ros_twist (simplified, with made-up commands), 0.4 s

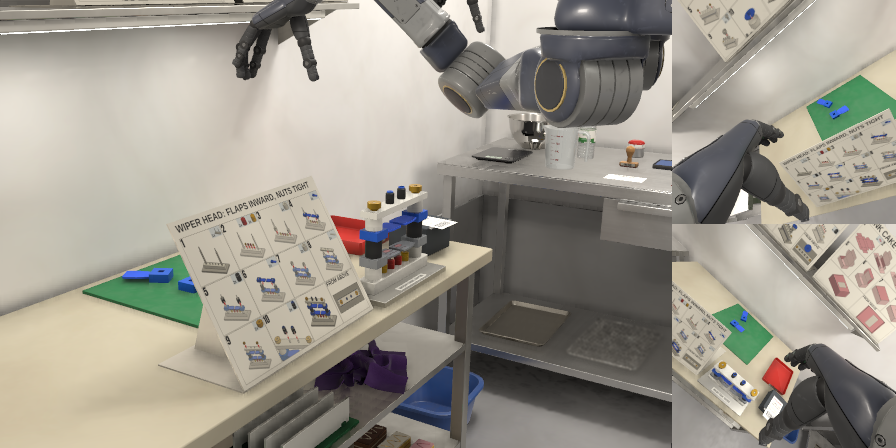R 441 -389 1441, 0 0 -100, 100 0 0, 96, tips 15 -12 123, 21 106 124, 4 106 125, -13 107 122, -28 104 102. L 590 56 1381, 0 0 -100, -100 0 0, 96, tips 15 12 123, 21 -106 124, 4 -106 125, -13 -107 122, -28 -104 102. Base. Camera -58 1226 1509, 41 -87 -28, -91 -42 0

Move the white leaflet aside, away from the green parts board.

right_twist: {linear: {x: 0.000, y: 0.000, z: 0.000}, angular: {x: 0.00, y: 0.00, z: 0.00}}
right_gripper: {position: 0.096}
right_thumb: {thumb_x: 0.000, thumb_y: 0.000, thumb_z: 0.000}
right_index: {index_x: 0.000, index_y: 0.000, index_z: 0.000}
right_middle: {middle_x: 0.000, middle_y: 0.000, middle_z: 0.000}
right_ring: {ring_x: 0.000, ring_y: 0.000, ring_z: 0.000}
right_little: {little_x: 0.000, little_y: 0.000, little_z: 0.000}
left_twist: {linear: {x: -0.001, y: -0.001, z: 0.000}, angular: {x: 0.00, y: 0.00, z: 0.00}}
left_gripper: {position: 0.096}
left_thumb: {thumb_x: 0.000, thumb_y: 0.000, thumb_z: 0.000}
left_index: {index_x: 0.000, index_y: 0.000, index_z: 0.000}
left_middle: {middle_x: 0.000, middle_y: 0.000, middle_z: 0.000}
left_ring: {ring_x: 0.000, ring_y: 0.000, ring_z: 0.000}
left_little: {little_x: 0.000, little_y: 0.000, little_z: 0.000}
cmd_vel: {linear: {x: 0.177, y: 0.231}, angular: {z: -0.189}}
